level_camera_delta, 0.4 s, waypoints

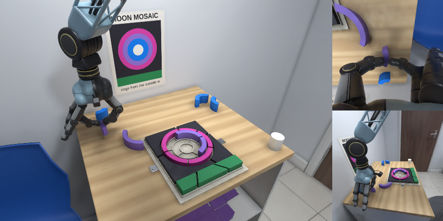R -224 413 550, 0 100 1, -94 1 -35, 8, tips 0 -19 158, 30 112 167, 0 12 160, -30 107 170. Base. Camera 470, 0 55 84, 100 1 0

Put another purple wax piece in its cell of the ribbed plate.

R571483486499526500492t500502498i500502499m500496498r500498501
